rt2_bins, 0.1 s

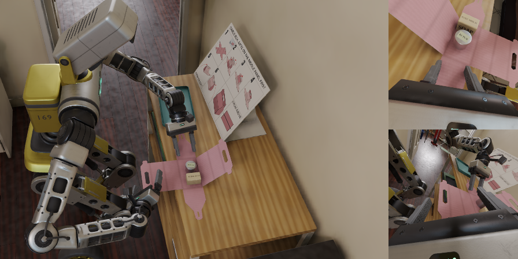R 257 -209 46, 18 95 -24, 71 5 70, 110. L 410 -58 17, 18 -65 -74, -97 -26 0, 55. Base. Camera 255 -1052 1316, 12 64 -76, 99 -10 6

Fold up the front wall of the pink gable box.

0 133 129 123 127 132 129 0 128 128 128 128 128 128 128 128 128 128
